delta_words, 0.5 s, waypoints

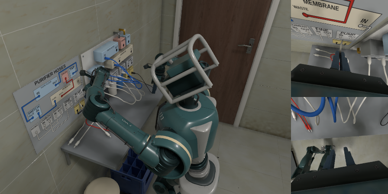R 63 712 1142, -16 99 5, 24 -1 97, 28. L -316 668 1005, -53 80 28, 46 0 89, 5. Base. Camera 1763, 1 56 83, 100 -1 0

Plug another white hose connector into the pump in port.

L up 115 away 2 tipaway 1 tipleft 1 close 5 B500500500
